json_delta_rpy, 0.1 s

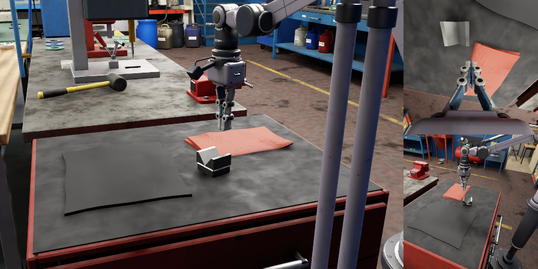R 524 117 94, 0 0 -100, 96 30 0, 0. Camera -351 478 411, 89 -31 -34, -33 -94 0

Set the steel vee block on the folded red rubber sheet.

{"arm": {"position": {"x": 0.6, "y": -1.2, "z": -0.1}, "rotation": {"roll": 0.2, "pitch": 0.2, "yaw": 0.0}, "grip": 0.38}}
